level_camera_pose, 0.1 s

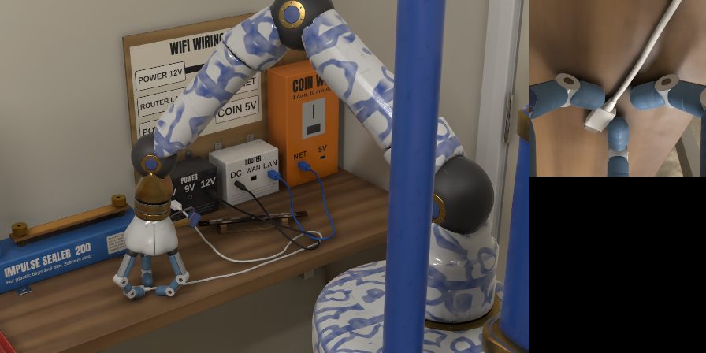R -213 789 1277, -11 99 -2, 24 0 -97, 24, tips 0 -20 132, 17 10 132, -18 11 132. Base. Camera 790, -1 41 91, 100 2 0
R447697569489599498524500403024t500500500i500500500m500500500 B500500500

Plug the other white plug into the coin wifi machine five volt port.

R447698569489599498523500403017t500503500i496498500m504497500
